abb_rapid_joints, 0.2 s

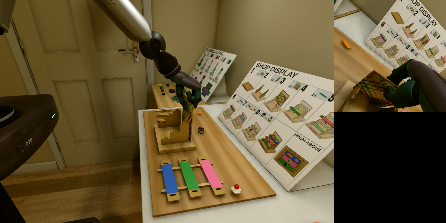R joints -46 37 -31 109 17 4 9, 559 157 140, 2 -3 -100, 100 0 2, 1, tips 15 40 124, 23 55 125, 6 55 125, -10 41 63, -21 40 57. Torso joints 670. Base. Camera 388 -365 392, 17 88 -45, 98 -19 0
MoveAbsJ [-46.0,36.8,-31.2,108.5,16.6,4.2,8.9], vmax, fine, tool0;
g_MoveTo 0.7;
Set_thumb [14.7,39.5,124.2];
Set_index [23.5,55.3,125.2];
Set_middle [5.9,55.1,125.2];
Set_ring [-10.0,41.1,62.8];
Set_little [-21.0,40.0,56.7];
Set_torso [669.6];
Set_base [0.0,0.0,0.0];

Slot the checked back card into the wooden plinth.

MoveAbsJ [-45.5,37.3,-30.6,108.5,16.7,3.6,8.9], vmax, fine, tool0;
g_MoveTo 0.0;
Set_thumb [15.0,41.6,124.3];
Set_index [23.2,54.1,124.8];
Set_middle [5.8,53.9,124.7];
Set_ring [-10.1,41.2,62.7];
Set_little [-20.9,39.5,57.0];
Set_base [-0.1,0.0,0.0];
